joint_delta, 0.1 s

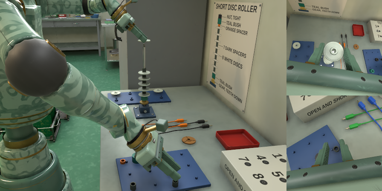R joints 63 70 -106 107 18 -63 -51, 456 -443 58, 65 -30 -69, -42 -91 0, 28. L joints 92 31 -84 119 75 -94 -80, 517 45 344, 68 -23 -69, -32 -95 1, 50. Torso joints 374. Base. Camera 211 -945 501, 27 89 -37, 96 -29 0

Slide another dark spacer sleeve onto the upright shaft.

R480481499472477510520500 L483501492502475507502496
